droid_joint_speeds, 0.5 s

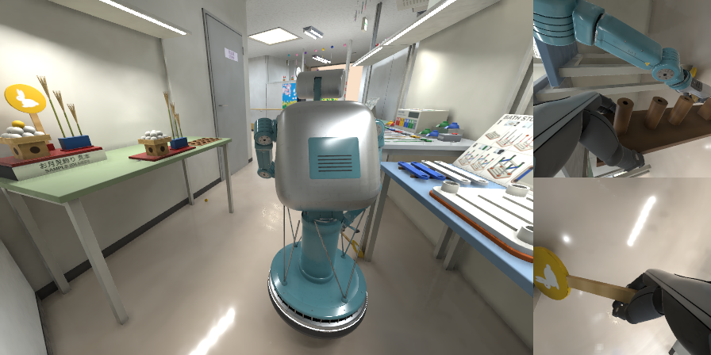R joints 24 14 -39 39 -89 -17 12, 420 -297 181, 67 -56 -48, 10 71 -70, 0, tips 15 44 124, 22 54 126, 4 50 125. L joints 66 4 -106 103 -17 -55 11, 399 -171 496, 70 -17 -69, 19 98 -5, 71, tips 16 -4 125, 21 -93 125, 4 -86 126. Torso joints 18. Base. Camera -710 245 1036, 93 -1 -37, -2 -100 -1

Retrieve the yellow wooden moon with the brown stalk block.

[0.07, 0.04, -0.25, -0.10, -0.29, -0.09, 0.40, 1.00, 0.000, 0.000, 0.000, 0.000, 0.000, 0.000, 0.000, 0.000, 0.000, 0.01, -0.01, 0.00, 0.00, 0.02, 0.00, -0.01, 0.42, 0.000, 0.000, 0.000, 0.000, 0.000, 0.000, 0.000, 0.000, 0.000, 0.000, 0.000, 0.000, 0.000]
